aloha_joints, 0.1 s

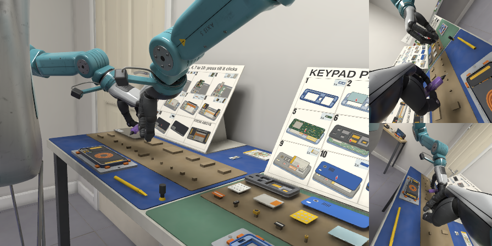R joints 90 51 -118 129 -146 22 -139, 351 -70 112, 5 21 -98, 38 90 21, 1, tips 16 39 124, 25 55 125, 6 55 125. L joints 43 46 -66 122 34 -44 -5, 430 83 86, 40 -4 -92, -29 94 -17, 8, tips 18 -30 107, 19 -62 108, 6 -45 63. Torso joints 336. Base. Camera 34 -585 252, 62 77 -19, 78 -62 4
[0.753, 0.811, -1.153, 2.124, 0.596, -0.776, -0.083, 0.08, 0.018, -0.030, 0.107, 0.019, -0.062, 0.108, 0.006, -0.045, 0.063, 1.571, 0.893, -2.062, 2.257, -2.543, 0.392, -2.425, 0.01, 0.016, 0.039, 0.124, 0.025, 0.055, 0.125, 0.006, 0.055, 0.125, 0.336, 0.000, 0.000, 0.000]

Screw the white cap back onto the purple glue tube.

[0.716, 0.803, -1.101, 2.103, 0.636, -0.752, 0.018, 0.00, 0.018, -0.035, 0.104, 0.019, -0.055, 0.105, 0.006, -0.045, 0.063, 1.741, 0.875, -2.234, 2.161, -2.423, 0.073, -2.555, 0.00, 0.015, 0.046, 0.121, 0.024, 0.051, 0.124, 0.005, 0.050, 0.123, 0.336, 0.000, 0.000, 0.000]
